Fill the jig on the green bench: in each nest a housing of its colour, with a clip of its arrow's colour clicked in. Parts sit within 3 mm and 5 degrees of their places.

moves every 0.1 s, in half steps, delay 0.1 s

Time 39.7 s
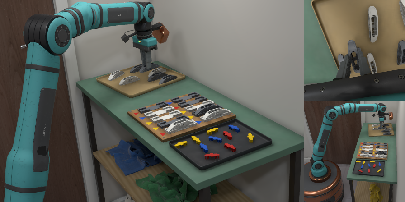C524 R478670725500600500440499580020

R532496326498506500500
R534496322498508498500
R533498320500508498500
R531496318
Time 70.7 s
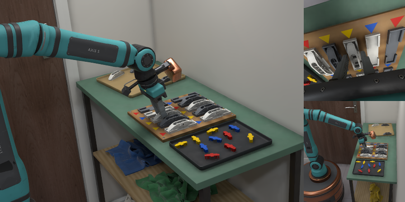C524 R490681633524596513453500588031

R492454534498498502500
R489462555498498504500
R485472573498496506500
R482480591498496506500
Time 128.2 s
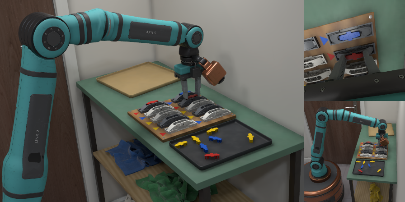C524 R519679662500600500588500547043

R500516500
R500532500
R500534500
R500530498
R500510498
R500492498
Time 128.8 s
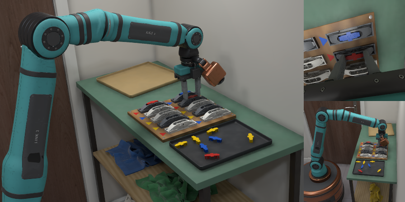C524 R519680663500600500588499547043

R500488498
R498486498
hold
hold
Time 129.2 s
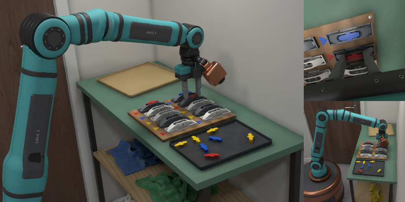C524 R520680663500600500588500547043

hold
hold
R500502498
R500504498
R500506498
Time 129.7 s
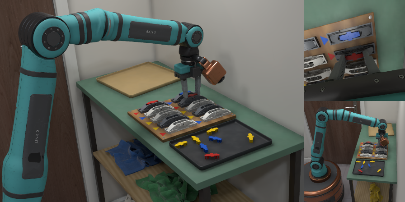C524 R519679663500600500588500547043

R500504498500500500510
hold
hold
hold
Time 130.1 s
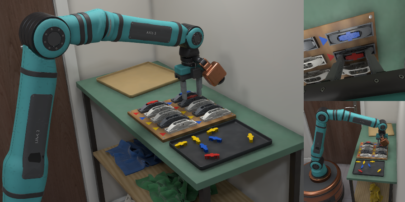C524 R520680663500600500588500547053

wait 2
R498484496500504500500
R499472488500508500500
R503462470500516500500
R508460448500526500500
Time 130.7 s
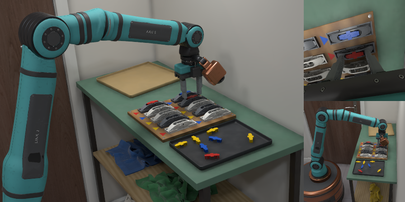C524 R520678662500600500589500545053

R512466421500536500500
R517474401500544500500
R520484379500550500500
R522490365500554500500
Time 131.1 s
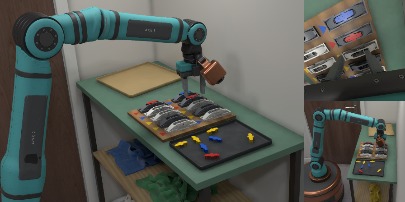C524 R522673650500600500596500527053

R523494351500556498500
R525496343500558500500
R526498341498558500500
R527502343498558500500
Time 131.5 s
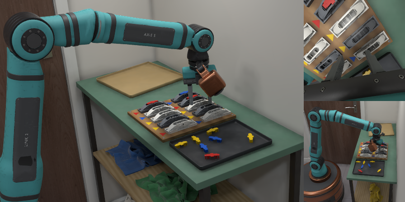C524 R526673627500600501600500497053

R527514349498556500500
R523524357498554498500
R520538371498550500500
R517542389498546500500
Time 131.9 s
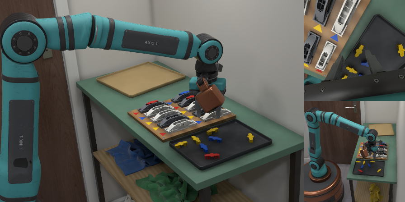C524 R530675604500600501594500467053

R514540413498536500500
R511530437498528500500
R504518462
hold
